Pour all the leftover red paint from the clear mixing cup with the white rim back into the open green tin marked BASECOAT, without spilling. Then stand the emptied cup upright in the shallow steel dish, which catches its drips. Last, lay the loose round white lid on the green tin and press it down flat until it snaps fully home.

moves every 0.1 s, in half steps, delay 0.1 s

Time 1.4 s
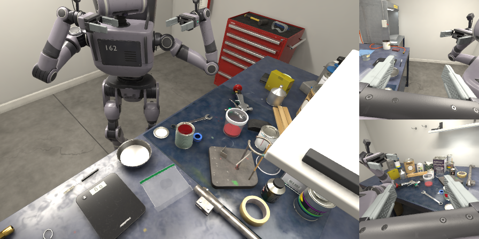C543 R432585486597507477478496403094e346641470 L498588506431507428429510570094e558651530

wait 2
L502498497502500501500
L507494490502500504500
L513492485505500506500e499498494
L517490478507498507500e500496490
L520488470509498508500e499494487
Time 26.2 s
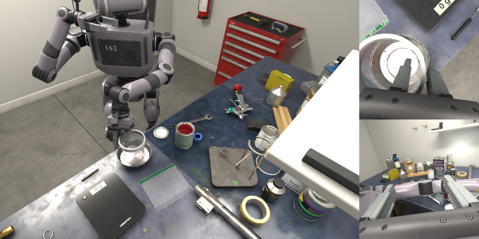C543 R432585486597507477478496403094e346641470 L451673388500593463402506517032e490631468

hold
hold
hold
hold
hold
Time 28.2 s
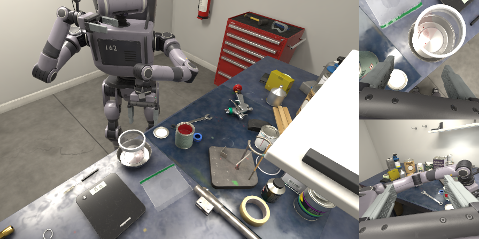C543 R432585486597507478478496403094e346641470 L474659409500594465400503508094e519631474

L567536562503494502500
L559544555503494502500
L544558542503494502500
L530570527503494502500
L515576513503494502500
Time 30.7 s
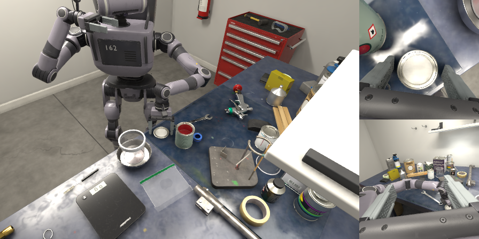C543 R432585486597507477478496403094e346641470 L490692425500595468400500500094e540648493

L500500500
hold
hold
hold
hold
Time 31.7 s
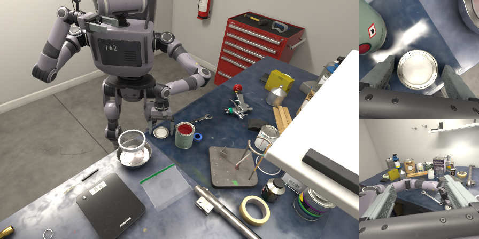C543 R432585486597507477478496403094e346641470 L490692425500595469400500499094e540648493

hold
L500500500
L500500500500500500460
L500500500500500500490
L500500500500500500490
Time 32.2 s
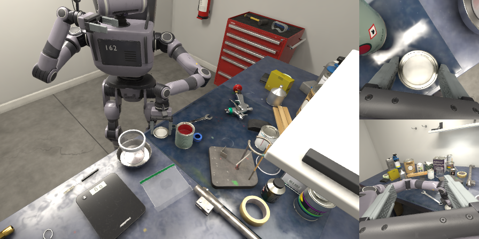C543 R432585486597507477478496403094e346641470 L490691425500595469400500499077e540648493

L500500500500500500490
hold
hold
hold
hold
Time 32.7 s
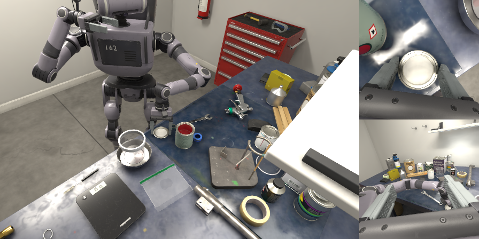C543 R432585486597507477478496403094e346641470 L490691425500595469400500499077e540648493

hold
L500490500
L500476500
L500450500
L501428503
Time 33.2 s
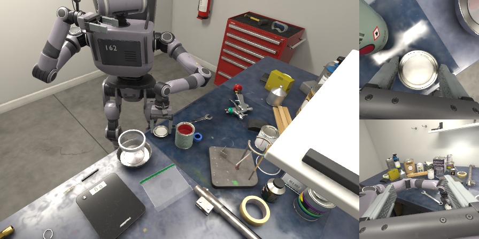C543 R432585486597507477478496403094e346641470 L490688425500595469400500499077e540647493

L502410501
L507404500
L523416499
L544436496
L569462494
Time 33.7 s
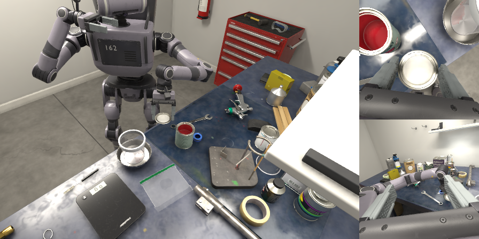C543 R432585486597507477478496403094e346641470 L493665425500595468400500499077e540638490

L588482492
L590494491
L583498491
L561498493
L537498496
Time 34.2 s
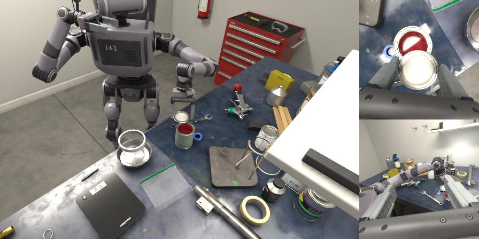C543 R432585486597507477478496403094e346641470 L515661423500595469400500499077e548634498

L516500498
L506500499500500500500
hold
hold
L499502494
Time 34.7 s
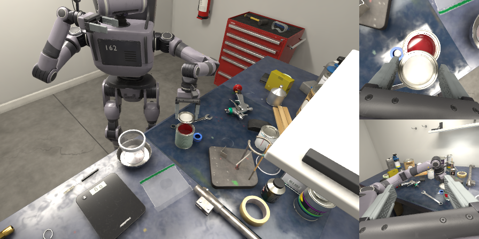C543 R432585486597507477478496403094e346641470 L519661422500595469400500499077e549634499

L498504489
L499506480
L497508472
L496512466
L498514464
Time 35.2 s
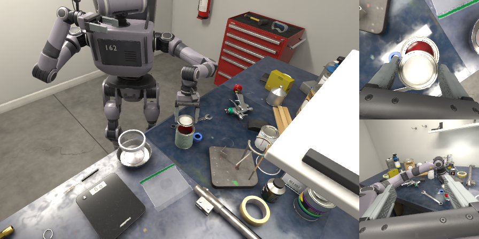C543 R432585486597507477478496403094e346641470 L518662417500595469400500499077e547634496

L500514471
L499514480
L500512490
L501510496
L501508498
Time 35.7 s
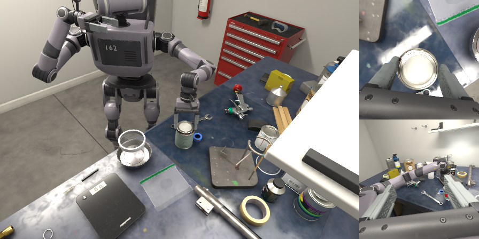C543 R432585486597507477478496403094e346641470 L518666412500595469400500499077e544635492

L500506500
hold
hold
hold
L500500500500502500517
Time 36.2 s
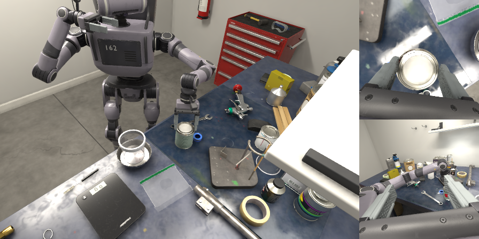C543 R432585486597507477478496403094e346641470 L518667412500595468400500499077e544636493

hold
hold
hold
hold
hold
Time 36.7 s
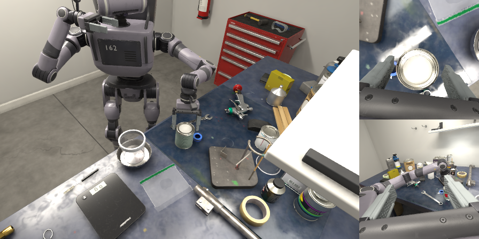C543 R432585486597507477478496403094e346641470 L518667412500595468400500500094e544636493

L498494499
L498484496
L499484494499500502460
L501492498500500500460
L502498501500500500460
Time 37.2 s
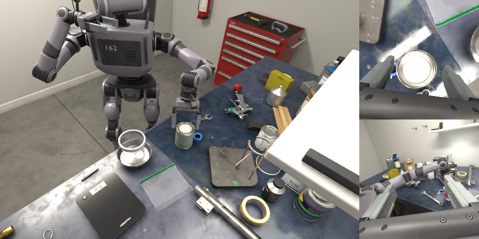C543 R432585486597507477478496403094e346641470 L518665411499595468400499500094e543635492

hold
L500500500
L500500500500500500460
L500500500500500500460
L500500500500500500460
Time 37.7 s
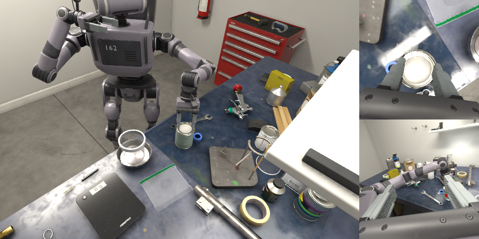C543 R432585486597507477478496403094e346641470 L518665411500595468400499500054e543635492

L500500500500500500460
L500500500500500500460
L500500500500500500485
hold
hold
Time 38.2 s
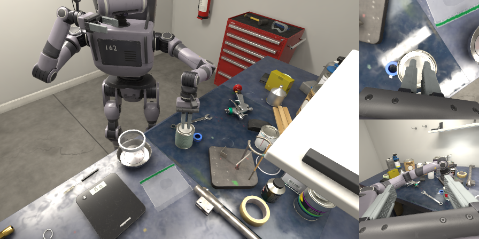C543 R432585486597507477478496403094e346641470 L518665411499595468400499500009e543635492

hold
hold
hold
L501502498
L501504498
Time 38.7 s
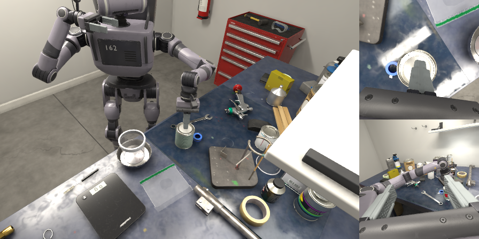C543 R432585486597507477478496403094e346641470 L518665411499595468400499500000e543635492

L501508498
L501510498
L500512500
L500512500
L500512500
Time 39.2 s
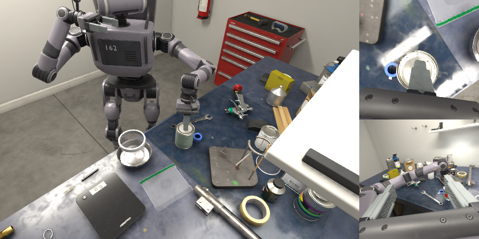C543 R432585486597507477478496403094e346641470 L518667411499595468400499500000e543636492

L500514500
L500518500
L500524500
L500528500
L500532500
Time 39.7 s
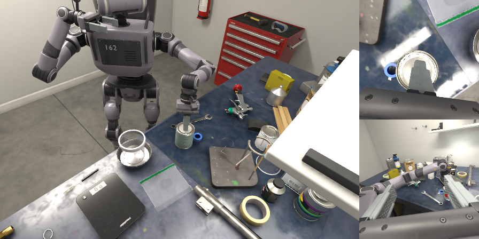C543 R432585486597507477478496403094e346641470 L518667411500594467400500500000e544636492

L500536500
L500542500
L500546500
L500552500
L501556498
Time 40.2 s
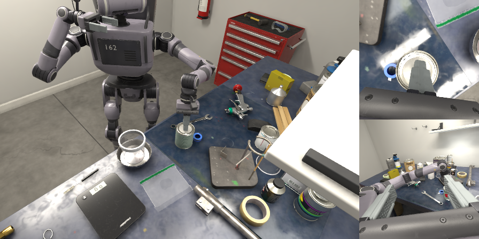C543 R432585486597507477478496403094e346641470 L518667411500594465400500500000e544636493

L502506497504500501500
hold
L501506496
hold
R500500500
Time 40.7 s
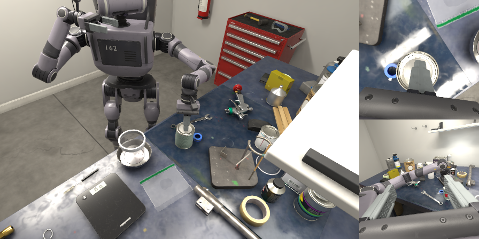C543 R432585486597507477478496403094e346641470 L519667410499594467400499500000e544636492

hold
L499504502503500499500
L499498502
L501486503
L501468506
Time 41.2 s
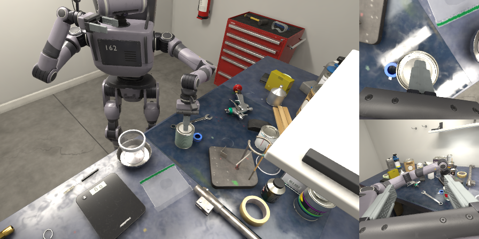C543 R432585485597507477478496403094e346641470 L518667411500595468400500500000e543636492

L500452514
L499440526
L499436538500500500540
L501432549500500500540
L500436553502500501540
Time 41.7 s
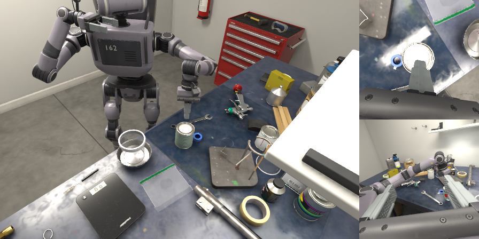C543 R432585486597507477478496403094e346641470 L518652417500595468400500500000e545631493

L500444550503500499540e518470520
L500456539501500498540e516468518
L501470527500500500540e514476515
L500484514500500500522e507486512
hold
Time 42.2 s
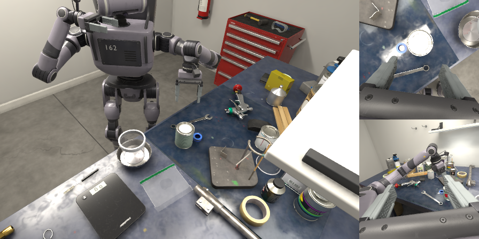C543 R432585486597507477478496403094e346641470 L518640428500595468400500500094e550624499

L500500500
hold
hold
hold
hold
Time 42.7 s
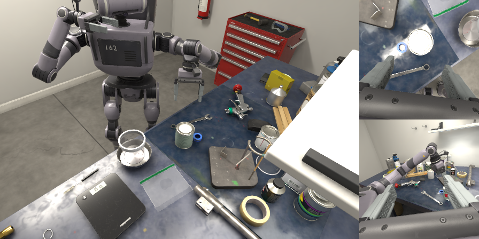C543 R432585486597507477478496403094e346641470 L518640428500595468400500500094e550623499

hold
hold
hold
hold
hold
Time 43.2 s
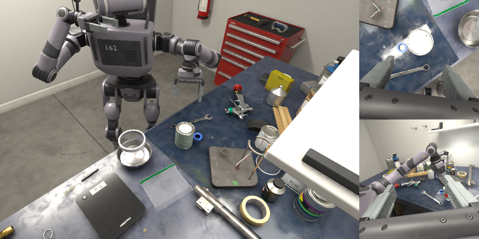C543 R432585486597507477478496403094e346641470 L518640428500595468400500500094e550623499

hold
hold
hold
hold
hold
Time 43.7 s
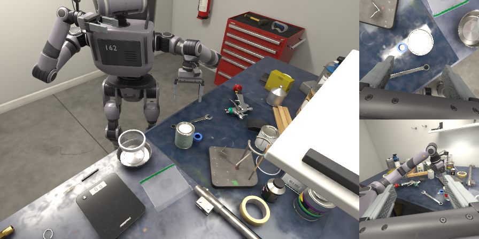C543 R432585486597507477478496403094e346641470 L518640428500595468400500500094e550623499

done
